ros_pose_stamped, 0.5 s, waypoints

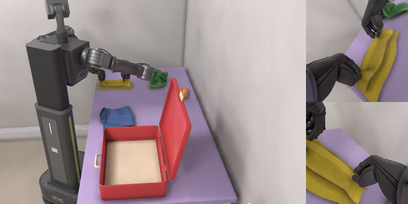R 489 -138 50, 9 5 -99, 89 45 10, 0, tips 14 37 102, 18 48 106, 3 49 107, -11 41 102, -24 43 92. L 411 0 53, 11 -1 -99, -99 7 -11, 2, tips 14 -36 102, 17 -51 105, 3 -51 105, -11 -45 103, -24 -46 92. Base. Camera -1319 -1230 1097, 78 37 -51, 43 -90 0
right_pose: {position: {x: 0.4891, y: -0.1383, z: 0.0500}, orientation: {x: 0.524, y: 0.850, z: 0.045, w: 0.028}}
right_gripper: {position: 0.0000}
right_thumb: {thumb_x: 0.0141, thumb_y: 0.0370, thumb_z: 0.1024}
right_index: {index_x: 0.0185, index_y: 0.0483, index_z: 0.1056}
right_middle: {middle_x: 0.0032, middle_y: 0.0494, middle_z: 0.1068}
right_ring: {ring_x: -0.0107, ring_y: 0.0412, ring_z: 0.1025}
right_little: {little_x: -0.0236, little_y: 0.0431, little_z: 0.0921}
left_pose: {position: {x: 0.4111, y: 0.0003, z: 0.0526}, orientation: {x: -0.681, y: 0.730, z: -0.041, w: 0.040}}
left_gripper: {position: 0.0017}
left_thumb: {thumb_x: 0.0139, thumb_y: -0.0362, thumb_z: 0.1021}
left_index: {index_x: 0.0171, index_y: -0.0505, index_z: 0.1052}
left_middle: {middle_x: 0.0026, middle_y: -0.0505, middle_z: 0.1050}
left_ring: {ring_x: -0.0110, ring_y: -0.0453, ring_z: 0.1027}
left_little: {little_x: -0.0236, little_y: -0.0458, little_z: 0.0920}
base: {forward: 0.0000, left: 0.0000, turn_left: 0.000}

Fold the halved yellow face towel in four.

right_pose: {position: {x: 0.4876, y: -0.1400, z: 0.0573}, orientation: {x: 0.524, y: 0.849, z: 0.062, w: 0.036}}
right_thumb: {thumb_x: 0.0153, thumb_y: 0.0539, thumb_z: 0.0943}
right_index: {index_x: 0.0169, index_y: 0.0343, index_z: 0.0996}
right_middle: {middle_x: 0.0038, middle_y: 0.0396, middle_z: 0.1024}
right_ring: {ring_x: -0.0106, ring_y: 0.0419, ring_z: 0.1024}
right_little: {little_x: -0.0234, little_y: 0.0440, little_z: 0.0921}
left_pose: {position: {x: 0.4087, y: -0.0006, z: 0.0610}, orientation: {x: -0.672, y: 0.738, z: -0.049, w: 0.048}}
left_gripper: {position: 0.0000}
left_thumb: {thumb_x: 0.0151, thumb_y: -0.0517, thumb_z: 0.0948}
left_index: {index_x: 0.0170, index_y: -0.0377, index_z: 0.1002}
left_middle: {middle_x: 0.0032, middle_y: -0.0440, middle_z: 0.1021}
left_ring: {ring_x: -0.0109, ring_y: -0.0456, ring_z: 0.1026}
left_little: {little_x: -0.0235, little_y: -0.0458, little_z: 0.0920}
